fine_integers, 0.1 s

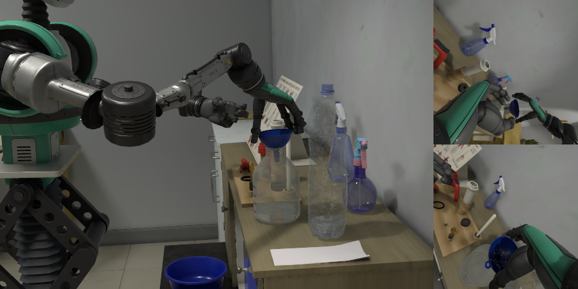R 565 -69 1071, 7 1 -100, 87 49 6, 96, tips 15 -12 123, 21 106 124, 4 106 125, -12 107 122, -28 103 103. L 483 136 1113, 13 -98 17, -93 -6 35, 35, tips 15 -22 124, 24 -72 126, 6 -71 126, -10 -40 66, -21 -39 59. Base. Camera 363 -1371 1331, 5 98 -21, 100 -6 -5
56495,-6922,107141,15611,26643,649,9600,1511,-1225,12296,2074,10598,12410,423,10606,12497,-1222,10710,12188,-2782,10334,10280,48334,13627,111257,12812,-7635,10976,3496,1489,-2192,12438,2374,-7232,12571,581,-7145,12572,-991,-4037,6599,-2139,-3902,5910,0,0,0

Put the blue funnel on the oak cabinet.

56480,-6913,107183,15608,26636,647,9600,1511,-825,12397,2074,10298,12510,423,10206,12497,-1222,10410,12188,-2782,10034,10480,48322,13633,111260,12810,-7636,10977,3450,1505,-2274,12435,2419,-7183,12568,578,-7098,12531,-993,-4036,6605,-2114,-3905,5917,-2,-2,-1
